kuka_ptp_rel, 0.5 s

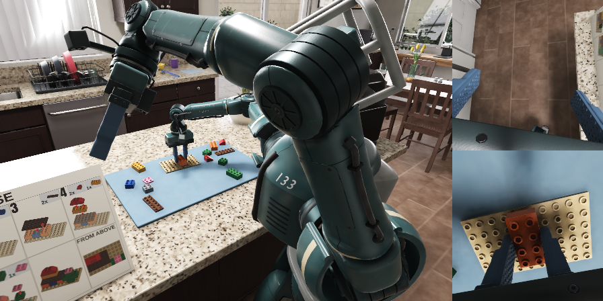R joints 81 94 -90 85 -88 82 -121, 340 -604 48, 0 1 -100, 93 37 0, 30. L joints 156 5 -119 79 -61 104 -118, 433 96 451, 39 49 -78, 28 -87 -41, 110. Torso joints 437. Base. Camera 300 500 646, -13 -88 -46, -99 14 1

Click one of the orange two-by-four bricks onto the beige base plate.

R: PTP_REL {A1 -0.10, A2 -2.02, A3 0.59, A4 -4.70, A5 0.21, A6 1.07, A7 -2.67}
R: GRIP(0.4)
